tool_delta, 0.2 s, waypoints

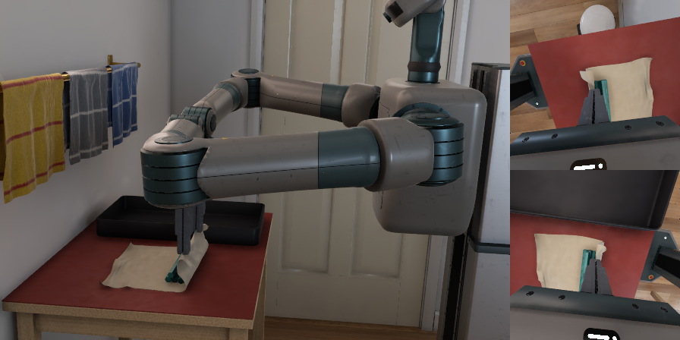R -126 460 1334, 0 100 0, 99 0 -11, 2. L -141 460 1188, 0 100 0, -100 0 10, 2. Base. Camera 539, 1 23 97, 100 -3 0

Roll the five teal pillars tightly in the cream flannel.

R500498500500500500502 L500502501500499500501 B500500500
